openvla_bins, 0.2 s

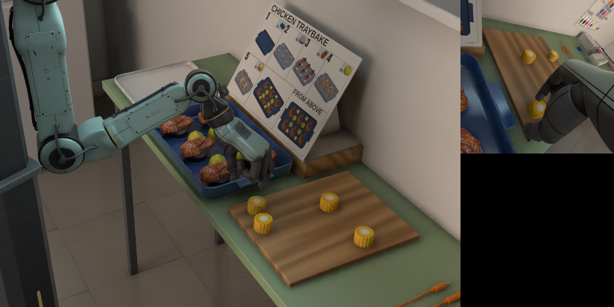R 44 59 1629, -3 82 57, 90 27 -34, 31, tips 19 22 149, 19 91 150, 8 53 90, -13 48 79. Base. Camera 1900, 2 -83 -56

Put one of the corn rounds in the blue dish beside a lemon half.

137 141 113 129 136 133 68 128 128 128 128 128 128 128 128 128 128 128 128 128 128 128
